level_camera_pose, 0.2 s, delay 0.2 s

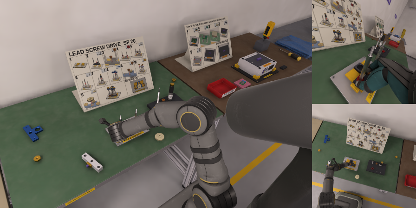R -92 752 653, -36 88 29, 63 0 78, 7, tips 14 26 104, 13 54 105, 5 37 56. Base. Camera 788, 6 66 75, 100 -9 0
R477688413464588529563500578007t500500500i500500500m500500500 B500500500

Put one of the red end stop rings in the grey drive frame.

R477689413464588529562500578000t500504499i500496499m500500499
